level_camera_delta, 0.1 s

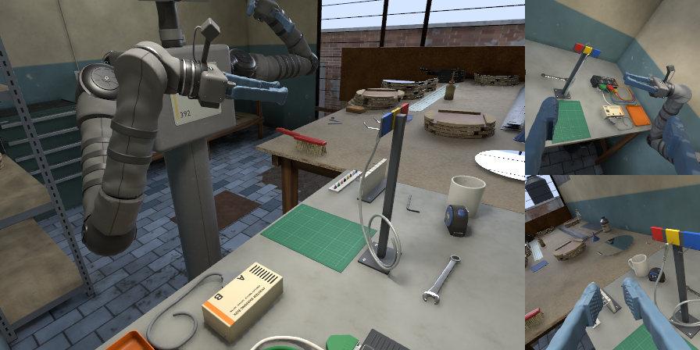R 21 115 646, 90 25 36, 33 16 -93, 26. L 28 -32 1064, 16 33 -93, -87 -40 -29, 124. Camera 495, -2 42 91, 100 5 0

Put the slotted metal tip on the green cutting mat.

R556530496509516483497 L500500500500500500500
